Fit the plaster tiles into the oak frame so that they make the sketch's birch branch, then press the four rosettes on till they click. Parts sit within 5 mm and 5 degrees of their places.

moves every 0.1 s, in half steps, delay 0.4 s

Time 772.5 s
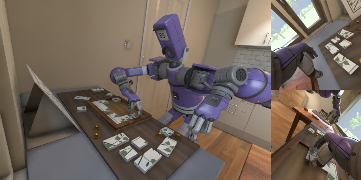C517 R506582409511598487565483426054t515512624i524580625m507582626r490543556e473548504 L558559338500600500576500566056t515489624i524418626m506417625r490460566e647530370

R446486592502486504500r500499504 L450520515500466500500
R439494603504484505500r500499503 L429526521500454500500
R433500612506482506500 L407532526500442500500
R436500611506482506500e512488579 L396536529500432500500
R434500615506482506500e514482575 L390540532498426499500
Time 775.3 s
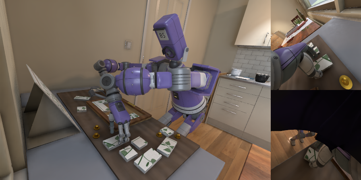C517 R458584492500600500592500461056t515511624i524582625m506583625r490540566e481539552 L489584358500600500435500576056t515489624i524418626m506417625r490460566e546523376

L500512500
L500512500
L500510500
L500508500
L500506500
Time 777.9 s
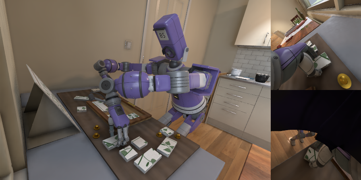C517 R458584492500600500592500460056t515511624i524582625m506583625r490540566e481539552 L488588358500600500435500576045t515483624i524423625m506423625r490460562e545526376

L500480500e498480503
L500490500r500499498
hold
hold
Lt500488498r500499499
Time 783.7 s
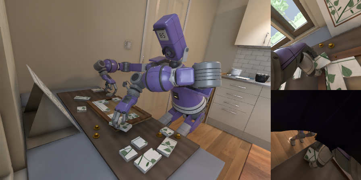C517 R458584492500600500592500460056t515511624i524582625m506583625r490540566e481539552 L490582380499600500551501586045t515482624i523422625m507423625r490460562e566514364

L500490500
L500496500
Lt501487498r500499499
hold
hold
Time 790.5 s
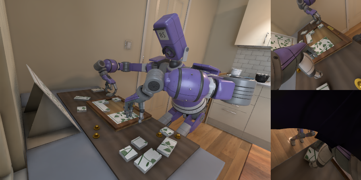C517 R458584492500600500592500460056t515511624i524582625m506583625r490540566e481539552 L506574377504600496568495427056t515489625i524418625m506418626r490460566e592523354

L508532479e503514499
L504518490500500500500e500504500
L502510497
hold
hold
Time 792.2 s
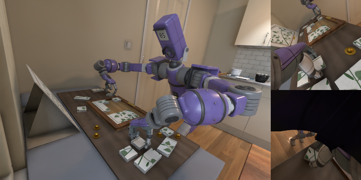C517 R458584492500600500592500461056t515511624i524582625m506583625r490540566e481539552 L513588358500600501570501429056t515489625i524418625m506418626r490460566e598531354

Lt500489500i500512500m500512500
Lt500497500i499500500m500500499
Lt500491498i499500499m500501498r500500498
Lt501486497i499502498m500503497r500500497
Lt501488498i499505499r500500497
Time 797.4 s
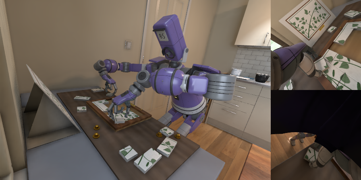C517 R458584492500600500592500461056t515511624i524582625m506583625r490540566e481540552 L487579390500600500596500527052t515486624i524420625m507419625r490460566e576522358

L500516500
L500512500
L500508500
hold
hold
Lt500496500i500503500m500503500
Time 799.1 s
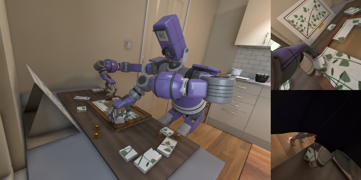C517 R458584492500600500592500461056t515511624i524582625m506583625r490540566e481540552 L488583389499600500596501527045t515483624i523423625m506423625r490460564e576524358

L500482500r500499497
L500490500
hold
Lr500499498
hold
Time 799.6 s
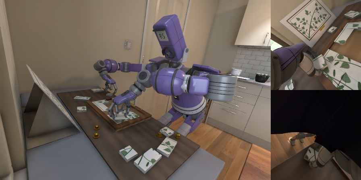C517 R458584492500600500592500461056t515511624i524582625m506583625r490540566e481540552 L488577389499600500596501527045t515483624i524423625m507423625r490460559e577522358

hold
L473492539496478507500e446488522
L446488577490454515500e394480547
R499502502 L435498594489446521500
L438514586490450522500
L457522560495464516500
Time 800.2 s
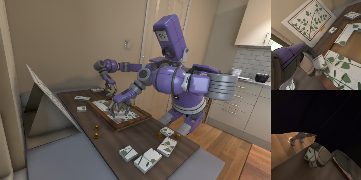C517 R458584492500600500592500461056t515511624i524582625m506583625r490540566e481540552 L488576389499600500596501527045t515483624i524423625m507423625r490458556e577521358

L479522534496480510500
L491522513
L498520503e494504506
L500514500
hold
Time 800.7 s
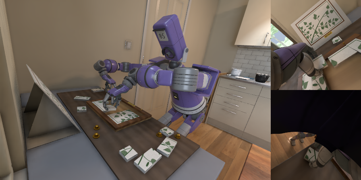C517 R458584492500600500592500461056t515511624i524582625m506583625r490540566e481540552 L473577409486599490576517562045t515483624i524423625m507423625r490458556e549522373

hold
hold
hold
L497502493521502492500
L495506490540502485500
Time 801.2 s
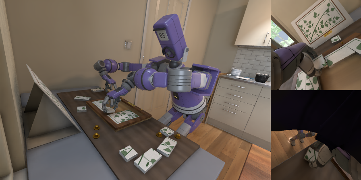C517 R458584492500600500592500460056t515511624i524582625m506583625r490540566e481539552 L472581410485598489574519565045t515483624i524423625m507423625r490458556e546524375

L496510491531502489500
L499510497512500496500
L500506500503500499500
L503502499
L504502498
L505502496
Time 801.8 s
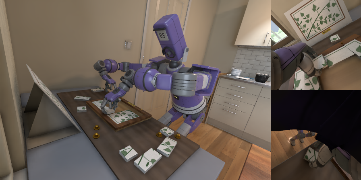C517 R458584492500600500592500461056t515511624i524582625m506583625r490540566e481539552 L472583410492599507575501566045t515483624i524423625m507423625r490458556e550526372

hold
hold
L498498499
L497496501498500499500
L496494502493500493500
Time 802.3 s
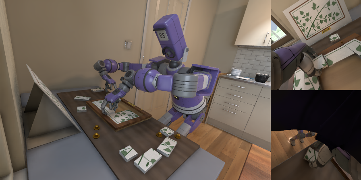C517 R458584492500600500592500460056t515511624i524582625m506583625r490540566e481539552 L472583409492599508576501566045t515483624i524423625m507423625r490458556e551526371

L497494505487500487500
L497496505489500491500
L498498503495500497500
L500500500
hold
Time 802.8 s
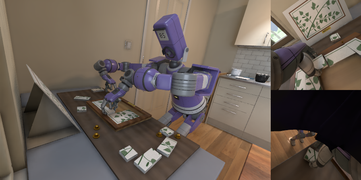C517 R458584492500600500592500461056t515511624i524582625m506583625r490540566e481539552 L472583409496600505576500566045t515483624i524423625m507423625r490458556e550526372

hold
L505502503486500515500
L507502507475500529500e494496506
L505504508480500523500
L501506503
L500510500
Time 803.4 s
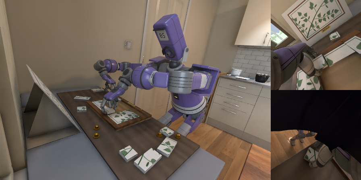C517 R458584492500600500592500461056t515511624i524582625m506583625r490540566e481539552 L472582410499600501575500566045t515483624i524423625m507423625r490458556e547524374

L500512500
L500510500
L500508500
hold
hold
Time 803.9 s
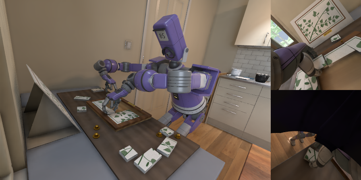C517 R458584492500600500592500461056t515511624i524582625m506583625r490540566e481540552 L472584410485598489574519565045t515483624i524423625m507423625r490458556e546525375

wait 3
L500496500
L500488500
L501482498
L502482501
L500488500
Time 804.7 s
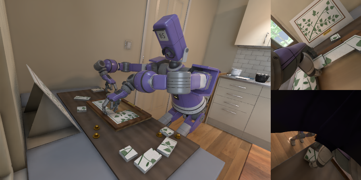C517 R458584492500600500592500460056t515511624i524582625m506583625r490540566e481540552 L472585410484598488574519565045t515483624i524423625m507423625r490458556e546526375

hold
hold
hold
hold
L500500500502500501500
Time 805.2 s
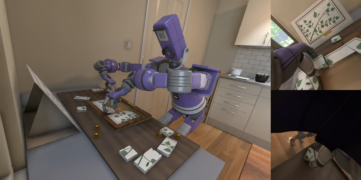C517 R458584492500600500592500461056t515511624i524582625m506583625r490540566e481540552 L472582410485598489574519565045t515483624i524423625m507423625r490458556e547524375

L500502500
L500504500
L499506502
L499510502
L500512500
L500512500
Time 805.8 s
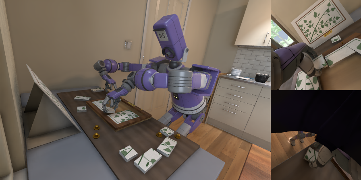C517 R458584492500600500592500461056t515511624i524582625m506583625r490540566e481540552 L472582410484598489574519565045t515483624i524423625m507423625r490458556e547524375

L500512500e500498500
L500508500
hold
hold
hold
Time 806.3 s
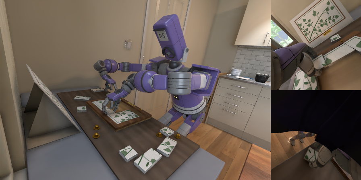C517 R458584492500600500592500461056t515511624i524582625m506583625r490540566e481540552 L472585410484598490574519565045t515483624i524423625m507423625r490458556e546526375

hold
L503504499503500499500
L503506499504500498500t501491499i499505500m500504500r500499500
Lt500497500i500502500m500502500
Lt500501500i500499500m499500500r500501500
Lt500501500m500499500r500501500
Lt500502500i500498500m500498500
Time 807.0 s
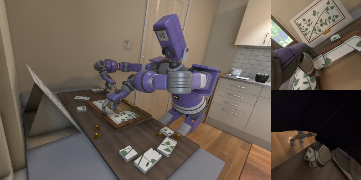C517 R458584492500600500592500460056t515511624i524582625m506583625r490540566e481539552 L472585410484598490574519565045t515483624i524423625m507422625r490458556e546525375

L500506500501500498500t500502500i500497500m500497501
Li500498500m500497501
hold
Lm500496501
L496506495
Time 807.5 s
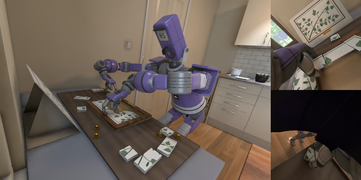C517 R458584492500600500592500461056t515511624i524582625m506583625r490540566e481539552 L472585410485598490574518565049t515485624i524421625m507421624r490458556e547525375

L493504493m500495501
L496500495
L500492500
L502476501m500497501
L501462498t500502500i500498500m500499500r500501503
L506460487m500501500r500501505
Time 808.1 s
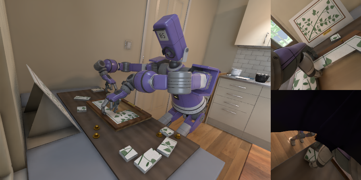C517 R458584492500600500592500461056t515511624i524582625m506583625r490540566e481539552 L472585410485598490574518565052t515487624i524419625m507419625r490458556e547526375

L513468473501500498500r500500507
L522474450502500497500r500501506e541482469
L531476429503500495500r500501505e559480459
L538484410504500493500e576488451
L543492399504500493500e586498451
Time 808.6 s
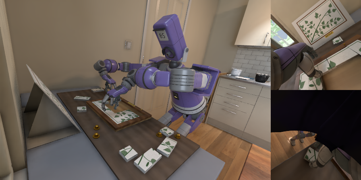C517 R458584492500600500592500460056t515511624i524582625m506583625r490540566e481539552 L473578408485598491574517565056t515488624i524418625m507417625r490459560e548522374

L548500395504500493500e586502458
L546498394504500493500
L545498391504500493500
L547502393504500493500
L545504396504500493500e570506483
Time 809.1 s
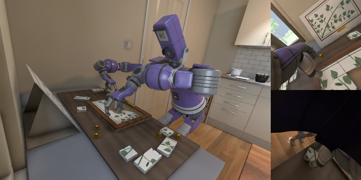C517 R458584492500600500592500460056t515511624i524582625m506583625r490540566e481540552 L482574386490599494575511565056t515488624i524418625m507417625r490460566e565519363

L541508405504500493500e559504490
L537516417503500495500e545512493
L530528431502500497500e534512495
L523542448500498496500
L514538464
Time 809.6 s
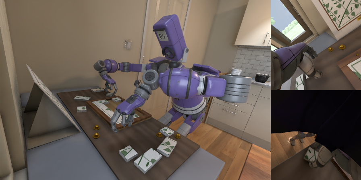C517 R458584492500600500592500460056t515511624i524582625m506583625r490540566e481540552 L495574358497600498576504565056t515488624i524418625m507417625r490460566e587521355

L508532479501500498500
L505520489
hold
hold
hold
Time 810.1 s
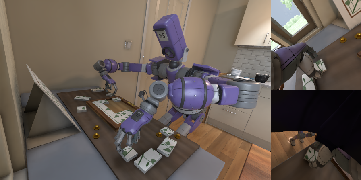C517 R458584492500600500592500460056t515511624i524582625m506583625r490540566e481539552 L501582343500600500575500566056t515488624i524418625m507417625r490460566e595525354

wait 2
L500510500499500502500
L502518501
L502520501
L500516500
L500512500
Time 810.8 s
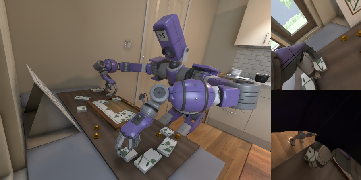C517 R458584492500600500592500461056t515511624i524582625m506583625r490540566e481539552 L502584343500600500576500566056t515488624i524418625m507417625r490460566e596526354

L500506500
L500502500
Lt500497500i500503500m499503500
Lt500492500i500508500m499509500
Lt500488500i500512500m500512500
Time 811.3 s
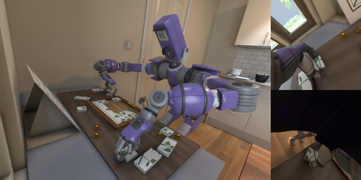C517 R458584492500600500592500461056t515511624i524582625m506583625r490540566e481539552 L502588343499600500576500566056t515488624i524418625m507417625r490460566e596528354

Lt500489500i500512500m500512500
Lt500497499i499500499m500500499
Lt501491498i499500499m500501498r500499498
Lt501486498i499502499m500503498r500500497
Lt501488498i499505499r500500497
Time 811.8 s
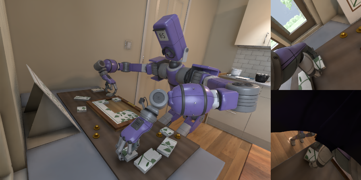C517 R458584492500600500592500461056t515511624i524582625m506583625r490540566e481539552 L502589343499600500576500566045t515485625i524424626m506424626r490460566e596528354

Li499507499m500507498r500500497
L500492500i499508499r500500497
L500484500r500500497
L500476500
L500472500t501488498i500506499r500499497
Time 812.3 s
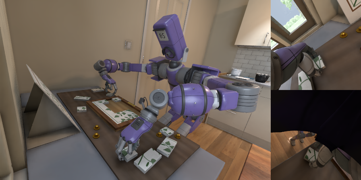C517 R458584492500600500592500461056t515511624i524582625m506583625r490540566e481539552 L502589343499600500576500566045t515483624i524423625m506423625r490460563e596528354

L500474500
L500482500
L500490500m499506499r500499499
hold
hold
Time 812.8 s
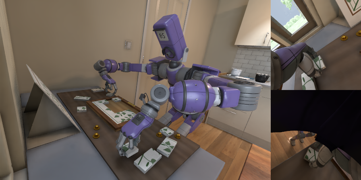C517 R458584492500600500592500461056t515511624i524582625m506583625r490540566e481539552 L502583343499600500576501566045t515484624i524424625m507424625r490459558e596526354

Lr499499499
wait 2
L492482516500508500500
L485464535502516501500e492480502
L476460560502528501500e489476502
L468468584502540504500
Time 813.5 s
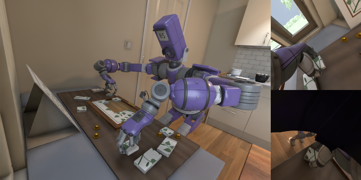C517 R458584492500600500592500460056t515511624i524582625m506583625r490540566e481539552 L502582343499600500576500566045t515484624i524424625m506424625r489457556e596526354

L460482607504552505500
L454492620506558506500
L451498625506560506500e454500506
L450500627505562508500e444500509
L451500625504560509500e436502514
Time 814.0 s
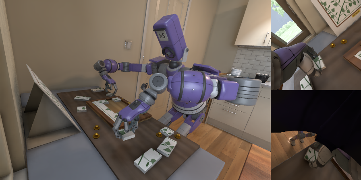C517 R458584492500600500592500460056t515511624i524582625m506583625r490540566e481540552 L497574355498600501587501549045t515484624i524424625m506424625r489457556e594522354

L452500628504560509500t500487499e429508519
L453500626504560509500e423512524
L450502627502562511500e416516532
L450500623502560511500
L456504614502554511500
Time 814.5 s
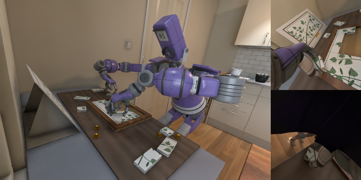C517 R458584492500600500592500461056t515511624i524582625m506583625r490540566e481540552 L484573389494600507600506495045t515484624i524424625m506424625r489457556e580522356

L463510600501546510500
L469514582499538509500
L477518559500528507500
L483522541501520506500e469520526
L491518525501512503500
